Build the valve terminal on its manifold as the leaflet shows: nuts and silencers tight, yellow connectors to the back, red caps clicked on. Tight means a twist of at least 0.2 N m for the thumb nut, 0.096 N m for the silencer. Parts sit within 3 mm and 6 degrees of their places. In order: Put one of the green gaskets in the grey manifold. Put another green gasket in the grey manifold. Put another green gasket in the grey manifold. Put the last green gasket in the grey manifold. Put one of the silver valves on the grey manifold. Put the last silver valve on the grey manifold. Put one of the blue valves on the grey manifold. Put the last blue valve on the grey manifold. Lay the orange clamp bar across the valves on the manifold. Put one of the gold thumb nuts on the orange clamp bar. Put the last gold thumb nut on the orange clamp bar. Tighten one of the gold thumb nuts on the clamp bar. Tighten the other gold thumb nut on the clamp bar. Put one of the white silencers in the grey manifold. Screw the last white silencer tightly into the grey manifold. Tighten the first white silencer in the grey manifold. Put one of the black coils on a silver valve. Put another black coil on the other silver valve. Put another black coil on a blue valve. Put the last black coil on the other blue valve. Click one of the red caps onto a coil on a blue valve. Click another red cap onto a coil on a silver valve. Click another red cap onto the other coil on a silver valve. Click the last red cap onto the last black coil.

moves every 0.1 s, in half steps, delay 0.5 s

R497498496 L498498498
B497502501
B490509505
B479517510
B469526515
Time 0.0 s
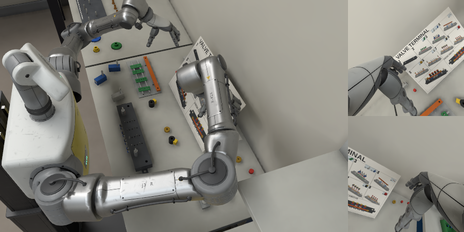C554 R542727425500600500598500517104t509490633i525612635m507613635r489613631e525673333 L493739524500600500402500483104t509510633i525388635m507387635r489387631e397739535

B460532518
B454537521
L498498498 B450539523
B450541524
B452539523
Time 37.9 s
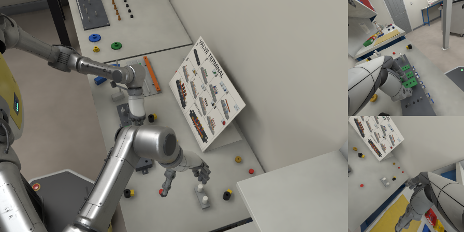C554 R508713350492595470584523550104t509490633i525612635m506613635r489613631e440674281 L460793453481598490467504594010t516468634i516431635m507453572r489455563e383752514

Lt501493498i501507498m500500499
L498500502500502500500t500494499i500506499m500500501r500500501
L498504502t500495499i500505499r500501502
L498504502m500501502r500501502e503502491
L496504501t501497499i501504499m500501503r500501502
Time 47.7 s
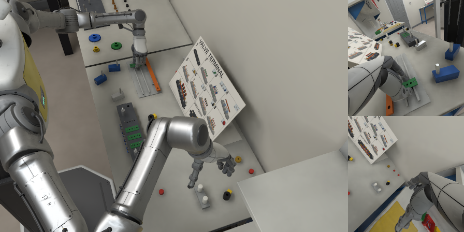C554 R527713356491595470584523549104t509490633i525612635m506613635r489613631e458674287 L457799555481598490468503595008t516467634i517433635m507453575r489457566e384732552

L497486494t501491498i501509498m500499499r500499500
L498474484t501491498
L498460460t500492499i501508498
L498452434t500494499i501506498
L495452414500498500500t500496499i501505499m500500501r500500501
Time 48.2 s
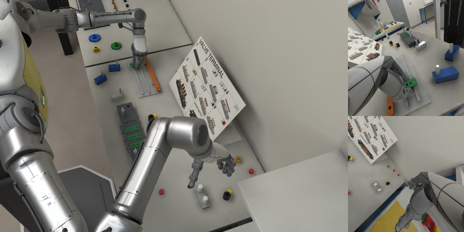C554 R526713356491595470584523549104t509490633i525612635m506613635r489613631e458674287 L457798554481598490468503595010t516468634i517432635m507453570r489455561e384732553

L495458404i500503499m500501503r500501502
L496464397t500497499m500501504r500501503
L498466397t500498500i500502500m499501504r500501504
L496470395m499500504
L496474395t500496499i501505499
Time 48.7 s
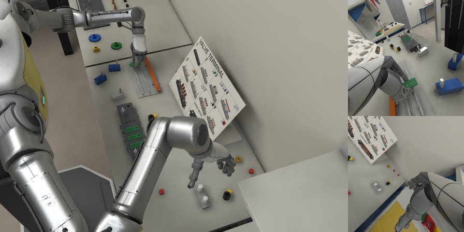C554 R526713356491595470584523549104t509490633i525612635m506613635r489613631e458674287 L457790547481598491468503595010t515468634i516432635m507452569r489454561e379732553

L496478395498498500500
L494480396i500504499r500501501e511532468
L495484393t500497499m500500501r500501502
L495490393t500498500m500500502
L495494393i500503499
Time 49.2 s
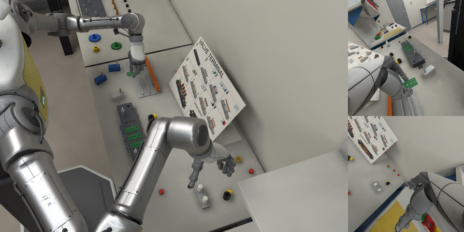C554 R527713356491595470584523549104t509490633i525612635m506613635r489613631e458674287 L457780518481598491467502594010t515468634i516431636m507453574r489455566e375737549

L495502393r500500501
L496512395500498500500i500502500m500500501e520538444
L495524402r500500501
L496542420m500500501r500500501
L495556442m500500501
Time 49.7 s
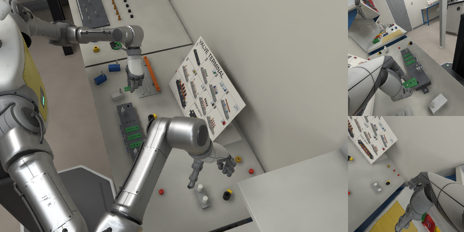C554 R526713356491595470584523549104t509490633i525612635m506613635r489613631e458674287 L457777493481598491466502594010t515469634i516432636m507453576r489456568e378744543

L495554468
L496542490
L498526502
L498514502
L498508500r500500501
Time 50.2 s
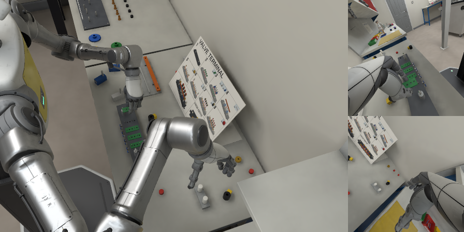C554 R527713356491595470584523549104t509490633i525612635m506613635r489613631e458674287 L457783466481598491465502594010t515469634i516431636m507453577r489456569e382754528

L498504500m500500501
hold
L496500503
hold
hold
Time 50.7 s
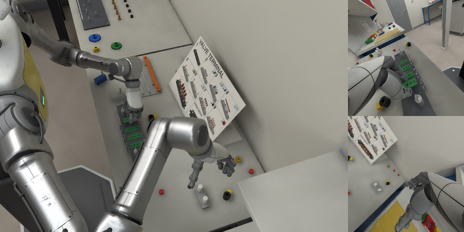C554 R527713356491595470584523549104t509490633i525612635m506613635r489613631e458674287 L457792463481598491465502594010t515469634i516431636m507453578r489456569e381755526

L498498500498502498500
L496498503496504499500
L496500503
L498502502
L498504500
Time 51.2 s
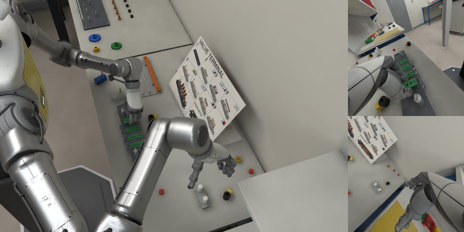C554 R527713356491595470584523549104t509490633i525612635m506613635r489613631e458674287 L457793463481598491465502594010t515469634i516431636m507454579r489456570e381755526

L498504500
hold
hold
hold
Lt500499500i500501500
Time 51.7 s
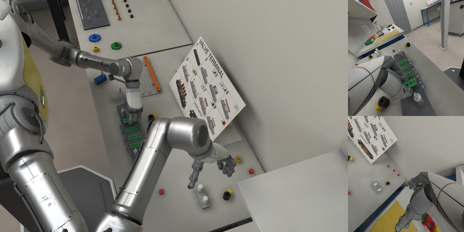C554 R527713356491595470584523549104t509490633i525612635m506613635r489613631e458674287 L457793463481598489467504594010t515469634i516431636m507454579r489456570e380755526

Lt500499500i500501500
Lt500501500i500499500
hold
Lt500502500i500499500
L498496502i500498500
L498490502t499504500i499494500
L498482500i500495499m500500501r500500501
L496470501t500501499i500498499
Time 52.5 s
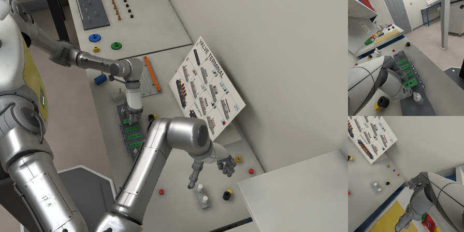C554 R527713356491595470584523549104t509490633i525612635m506613635r489613631e458674287 L457793463481598489467504594012t515470635i516430636m507453579r489456570e380755526

L496458501e510496502
L498452500
L498452500
L498462502
L498476502
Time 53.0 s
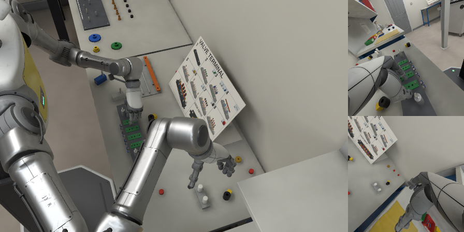C554 R527713356491595470584523549104t509490633i525612635m506613635r489613631e458674287 L457791463481598489467504594018t515474635i516425636m507453579r489456571e381755527

L498488500
hold
hold
hold
Lt500501501i500498501m500500501
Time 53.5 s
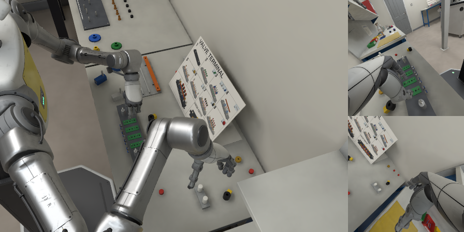C554 R527713356491595470584523549104t509490633i525612635m506613635r489613631e458674287 L457780463482598489467504594017t515473634i516426635m507453580r489456571e383753528

Lt498509502i501489502m499499512
Lt496522502i502480502m498487535
Lt495530499i505470499m498457549
Lt496527497i507475498m500444539
Li507485497m502451516
Lm502473503
hold
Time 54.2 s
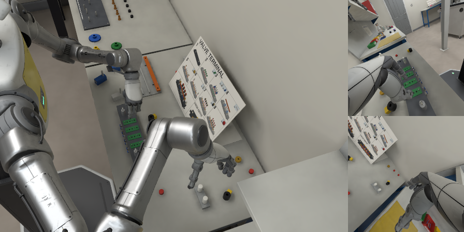C554 R527713356491595470584523549104t509490633i525612635m506613635r489613631e458674287 L457780463481598489467504594027t514479635i517418637m506453589r489456571e384753528

Li500499500m500497500
L496494503t501494501i500506501m500505500
L497482507500498500500t501491501i500510501m500509500
L497474523500492500500t502489500i500512500m500511499
L497474547500484498500t502490500i500510500m500510500
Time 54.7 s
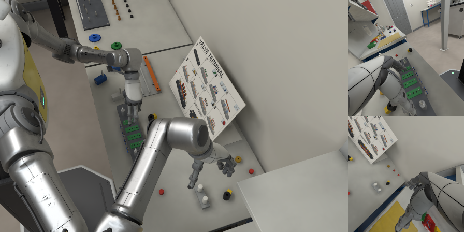C554 R527713356491595470584523549104t509490633i525612635m506613635r489613631e458674287 L457780463481598489467504594104t509510633i526388635m507389636r489456571e384753528

L497478573502476498500t502490500i500510500m500510500
L499482595502468498500t502490500i500510500m500510500e446488531
L503484607503462495500t502490500i500510500m500511500e442488529
L509490610503460495500t502490500i500510500m500511500e445488527
L515492609506458497500t502490500i500511500m500511500e455488521
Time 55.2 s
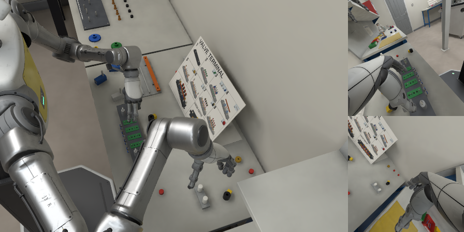C554 R527713356491595470584523549104t509490633i525612635m506613635r489613631e458674287 L456776466482598489463504593083t511499634i526400635m507398635r489456571e381751531

L523494608506456497500t502491500i500505500m500510500
L529498607506456497500t501493500i500505500m500505500
L536500604506456497500t500498500i500504500m500504500
L542500601508454497500t500498500
L550500597508454497500t500495499i500504499m500505499
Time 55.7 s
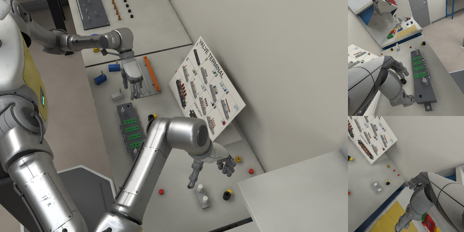C554 R526713356491595470584523549104t509490633i525612635m506613635r489613631e458674287 L457772488488598486439504579054t513485634i526415636m507414636r489456571e369749538

L557502592508454497500t500500501i500501500m500501500e531508489
L564504587508454499500t500499500i500501500m500501500
L571506580508454499500t500501500i500499500m500498500
L579506575508454499500i500499500
L584508570508454499500
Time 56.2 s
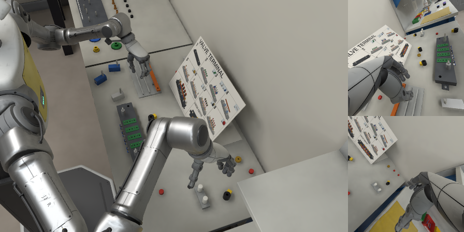C554 R526713356491595470584523549104t509490633i525612635m506613635r489613631e458674287 L467772518496599487411502546034t514475634i526425636m507424635r489456571e365747541

L587508563508456499500
L592510558508458501500
L595510552508458501500
L596514546508460501500
L598516541508460501500
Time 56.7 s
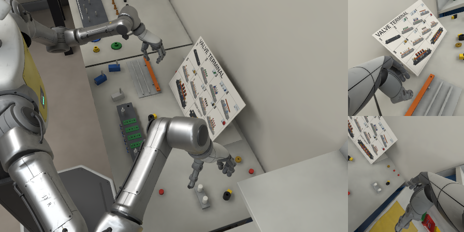C554 R527713356492595470584523549104t509490633i525612635m506613635r489613631e458674287 L485773541500600491400501507033t515474634i526425635m507425635r489456571e379748537

L592520534508464501500
L581522526508470499500
L557522517506480499500
L532520509504490499500
L512516502504496499500
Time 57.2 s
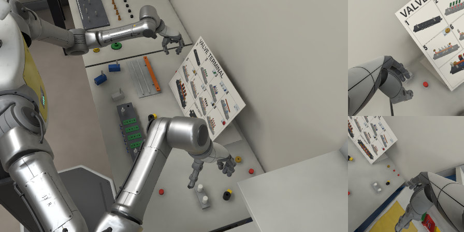C554 R527713356492595470584523549104t509490633i525612635m506613635r489613631e458674287 L507776555501600496404499473033t515474634i526425635m507424635r489456571e398745533

hold
hold
hold
hold
hold
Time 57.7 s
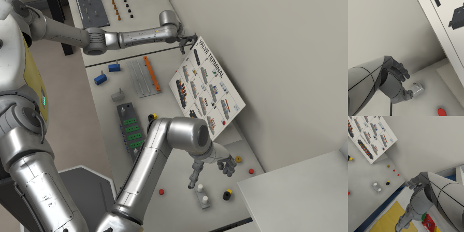C554 R527713356491595470584523549104t509490633i525612635m506613635r489613631e458674287 L524782562499600499412499452033t515474634i526425635m507424635r489456571e418738526

L498510500
L498522502500500498500
L498538502
L498550502
L498548500
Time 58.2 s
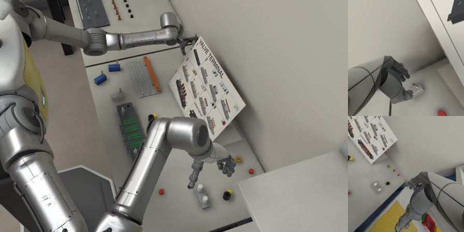C554 R527713356491595470584523549104t509490633i525612635m506613635r489613631e458674287 L525783562500600500412500452033t515474634i526425635m507424635r489456571e418738525

L498538500
L496526501
L496516501
L496508501
hold
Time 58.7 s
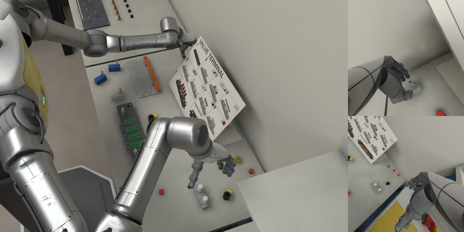C554 R527713356491595470584523549104t509490633i525612635m506613635r489613631e458674287 L525793562500600500412500452033t515474634i526425635m507424635r489456571e419739523

hold
hold
Lt500498500i500503500m500503500
Lt501496500i500505500m500504500
Li500505500m500504500
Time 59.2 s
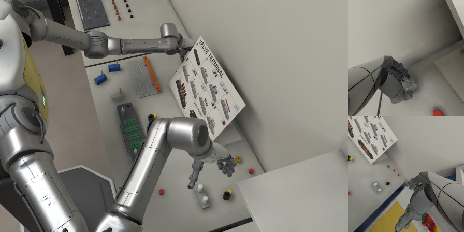C554 R527713356491595470584523549104t509490633i525612635m506613635r489613631e458674287 L525798562500600500412501452033t515474634i526425635m507424635r489456571e420739522

Lt500497500i500505500m500504500
Lt500497500i500505500m500504500
L498498500i500505500m500504500
Lt500502500i500500499m500505500
Lt500500501i500502499m501500500
Lt501492499i499504499m500501499r500500499
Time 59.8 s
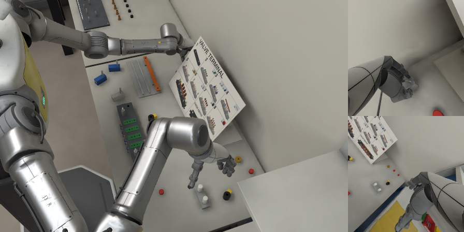C554 R527713356491595470584523549104t509490633i525612635m506613635r489613631e458674287 L525798562500600500412501452024t515470634i526431635m506429635r489456571e420739522

Lt502485497i499508499m500504498r500500497
Lt502482495i498509498m499507497
Lt501483495r500500497
L498496500t502482495i498511497m500509497r500500497
L496492501t501482495r500500497
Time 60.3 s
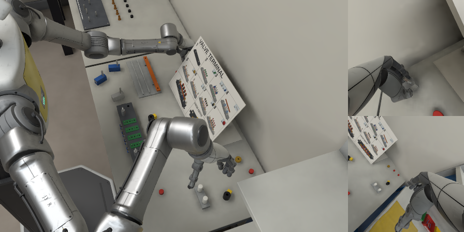C554 R527713356491595470584523549104t509490633i525612635m506613635r489613631e458674287 L525798562500600500412501452022t515470635i526433635m507432635r489456571e420739522

L496488501t501482495r500499497
L498486500t501482495m499508497r500499497
L498488500t501482495r500499497
Lt501482495r500499497
L496496501t501482495
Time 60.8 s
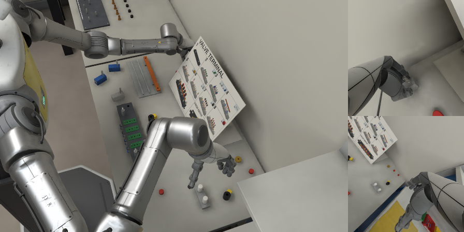C554 R527713356491595470584523549104t509490633i525612635m506613635r489613631e458674287 L525798562500600500412501452019t515469634i525434636m507433635r489456566e420739522

Lt501482494r500499498
Lt501482494
L496488501t501482494m500507497
L492472499500504500500t501482495
L477458495498520500500t501482495
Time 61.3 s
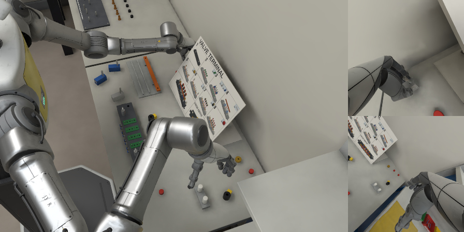C554 R527713356491595470584523549104t509490633i525612635m506613635r489613631e458674287 L525796562500600500412501452019t515469634i525434636m507434635r489454561e419739522

L456448489498542500500t501482495
L438448479500560500500t501482495
L431456474500568500500t501482495
L429468473498570500500t501482495
L433476472496572501500t501482495
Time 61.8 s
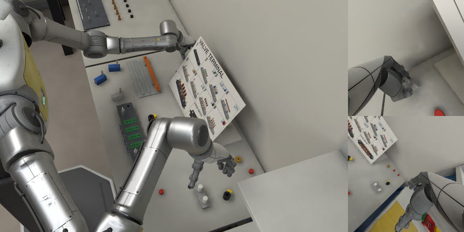C554 R527713356491595470584523549104t509490633i525612635m506613635r489613631e458674287 L524791562500600500410500457019t515469634i525434636m507434635r489454560e416740525

L437480469496572501500t501482495
L438482467496572503500t501482495
L438484467496572503500t501482495
L442484465496572501500t501482495
L443486462496572501500t501482495
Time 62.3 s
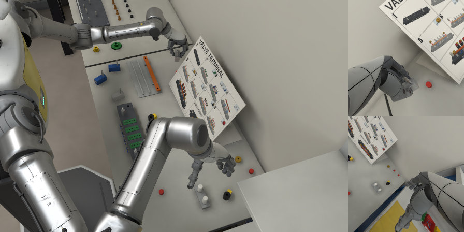C554 R526713356491595470584523549104t509490633i525612635m506613635r489613631e458674287 L509782556501600501400501507019t515469634i525434636m507434635r489454560e401741537

L445488462498570502500t501482495
L449490459498570502500t501482495
L451492457498572502500t501482495
L452492455496572503500t501482495
L456492454498572502500t501482495
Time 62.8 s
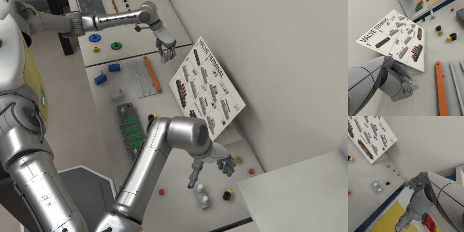C554 R526713356491595470584523549104t509490633i525612635m506613635r489613631e458674287 L493778546501600500428501570019t515469634i525434636m507434635r489454560e391733549

L456494452498572502500t501482495
L460494450498572502500t500482495
L462496449498570502500t500482495e538484496
L465496447498570502500t500482495i499511496e542462508
L465498445500572502500t500482495e547444515
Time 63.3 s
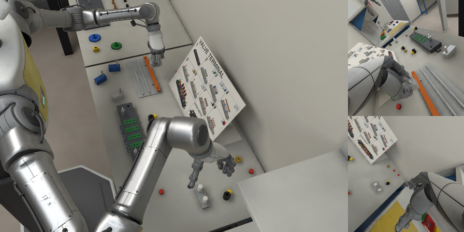C554 R527713356491595470584523549104t509490633i525612635m506613635r489613631e458674287 L482776536500600499477501597019t515469634i525434636m507434635r489454560e393729552

L467496444500572502500t500482495e553438514
L467498444500570502500t500482495i498510497e555448504
L471498442498570502500t500481495e562454492
L472498438498570502500t501481495e569450485
L476500437500570502500t500482495e574444480
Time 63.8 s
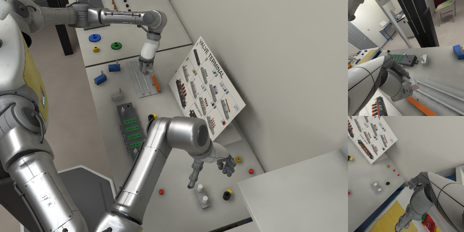C554 R527713356491595470584523549104t509490633i525612635m506613635r489613631e458674287 L472776521500600500546500589019t515469634i526435636m507434635r489454560e402721554

L478500437500570502500t500482494i498510496e574452470
L480500434500570502500t501482494e573464460
L482502434500570500500t501482495m499506498e577462451
L483502432500570500500t501482495e580454445
L483502432500570502500t501482495e575468436
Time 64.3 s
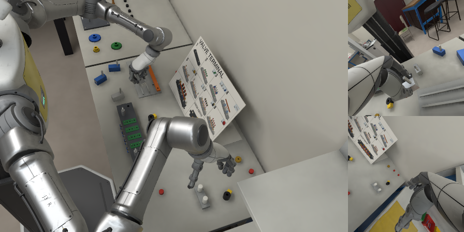C554 R527713356491595470584523549104t509490633i525612635m506613635r489613631e458674287 L466776507499600500586501550019t515469634i526435636m507434635r489454560e413710554

L485504429500570502500t501482495e573472426
L489506427500570500500t500482495e574466418
L493506426500568500500t500482495m500507497e571466410
L492508424500568500500t500482495e558482408
L494508424500570500500t500482495e555480398
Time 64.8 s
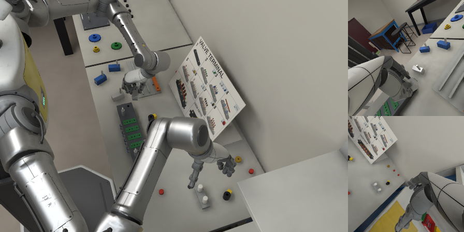C554 R527713356491595470584523549104t509490633i525612635m506613635r489613631e458674287 L461777488499600502598501483019t515469634i526435635m507433636r489454560e436697541

L496512426500568500500t500482495e547484400
L499514427500562498500t500482495e534498408
L499518439500552498500t500482495e524502419
L499520458500538498500t500482495e520490432
L498518476498522500500t501482495e513490453
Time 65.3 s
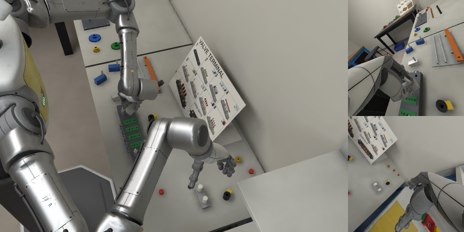C554 R527713356491595470584523549104t509490633i525612635m506613635r489613631e458674287 L460780470500600503574502432019t515469634i526435635m507433635r489454560e450692523

L498512490t501482495e506496475
L498506498t501482495
L498504502500500498500t501482495
L498502502t501482495
Lt501482495
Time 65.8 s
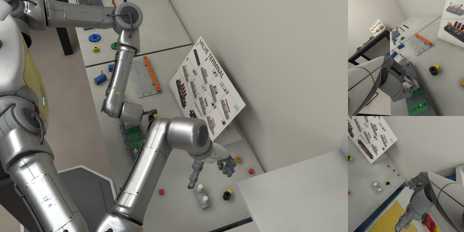C554 R527713356491595470584523549104t509490633i525612635m506613635r489613631e458674287 L461785454501600503535503406019t515469634i526435635m507433635r489454560e459689501

Lt501482495
Lt501482495i498511497
Lt501482495
Lt501482495
L496500503501498504500t501482495i498511496m499506498
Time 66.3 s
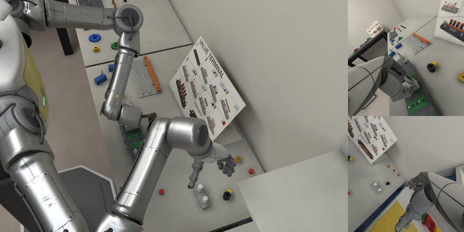C554 R527713356491595470584523549104t509490633i525612635m506613635r489613631e458674287 L461787454502600503533502406019t515469634i526435635m507433635r489454560e460689498

L496500503499496506500t501482495
L498500500499496506500t501482495
L498502502t501482495
Lt501482495
L496504503t501482495
L496508501t501482495
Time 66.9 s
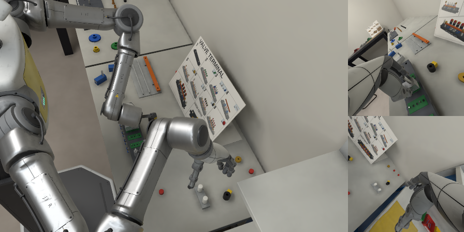C554 R527713356491595470584523549104t509490633i525612635m506613635r489613631e458674287 L461787454500600503533503406019t515469634i526435636m507433635r489454560e460689498

L498510500t501482495
L498508500t501482495
L498504500500500500500t501482495
Lt501482495
Lt501482495
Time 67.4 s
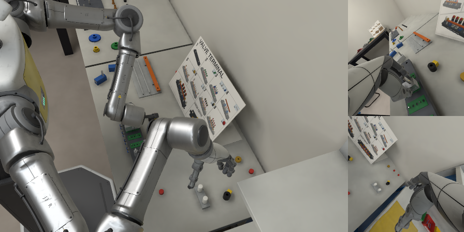C554 R527713356491595470584523549104t509490633i525612635m506613635r489613631e458674287 L461788454497600503535503406019t515469634i526435636m507433636r489454560e460690498

Lt501482495
Lt500482495
Lt500491498i499506498m500503499
L498498500t500500499i500501500m500501500
Lt500501500i500499500m500499500
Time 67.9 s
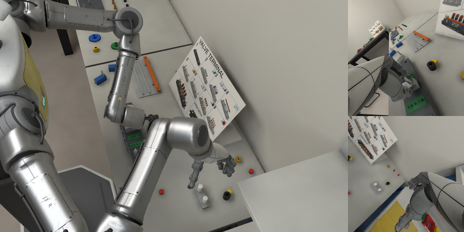C554 R527713356491595470584523549104t509490633i525612635m506613635r489613631e458674287 L461790454497600503535504406019t515469634i526435636m507433636r489454560e460691497

hold
L498498500t500501500i500499500m500499500
Li500499500m500499500
L496494501t499504500i500495500m500495500r500500501
L496488503t499505500i499490499m500492499r500502505
L498482502t500503500i499493499m500494499r500503507
L498476502t500499500r500502507
L498476500r500501506
L498480500t500499500i500501500r500500504
L498486500
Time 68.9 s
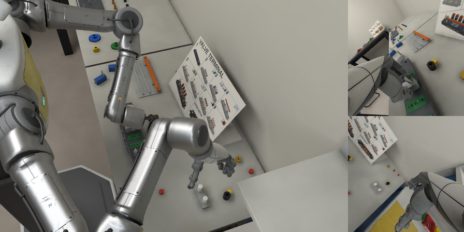C554 R527713356491595470584523549104t509490633i525612635m506613635r489613631e458674287 L461789454497600503535503406029t515474634i526429636m507428636r489454561e460691497

hold
hold
Lm500501500
hold
L496492503t499504500i500495500m500496500
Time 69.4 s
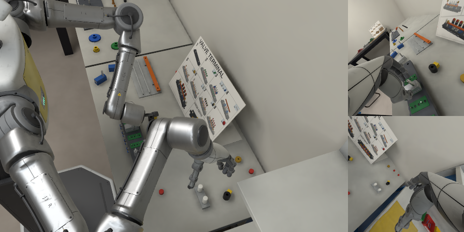C554 R527713356491595470584523549104t509490633i525612635m506613635r489613631e458674287 L461784454498600503535503406034t515474634i526425635m507424635r489457570e460687498

L497478505500498500500t499508500i500492500m500492500
L492464515500486500500t498510500i500490500m500490500
L483454533500466500500t498511500i500490500m500490500
L476456554500448500500t499509499i500491500m500491500
L472466569500434498500t499506499
L467480576498426498500t500503500
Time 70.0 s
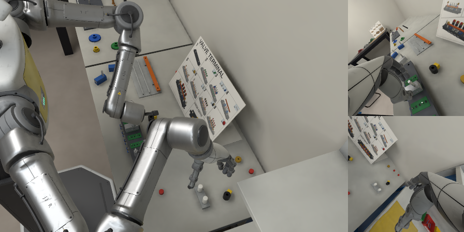C554 R527713356491595470584523549104t509490633i525612635m506613635r489613631e458674287 L461782454497600503535503406038t514476634i526422635m507422635r489457571e460687499

L466488578498424500500
L466496578500424500500e445488604
L468502578500424500500
L467506576500424500500
L465510576500424500500
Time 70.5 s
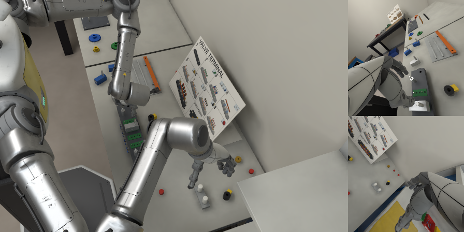C554 R527713356491595470584523549104t509490633i525612635m506613635r489613631e458674287 L455772467498600501574502433066t512490633i526408635m507408635r489457571e455680519

L467516576500424500500
L467522576500426500500e411498581
L468528570500432500500e417502566
L475534559500444498500e429508550
L482534539500462498500
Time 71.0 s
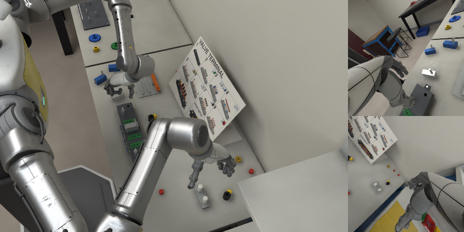C554 R527713356491595470584523549104t509490633i525612635m506613635r489613631e458674287 L447773486499600500600501495066t512491634i526408635m507408635r489457571e436678546

L491528520500480500500
L495518507
L498508500
hold
L498498500
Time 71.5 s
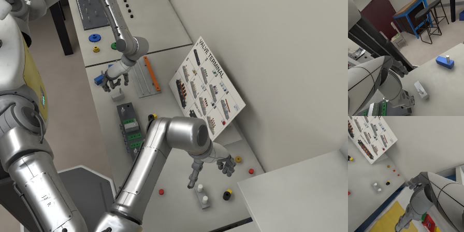C554 R526713356492595470584523549104t509490633i525612635m506613635r489613631e458674287 L440781502500600500588500548066t512491634i526408635m507408635r489457571e416679561

hold
hold
L496510501500500498500
L494524499
L494540499
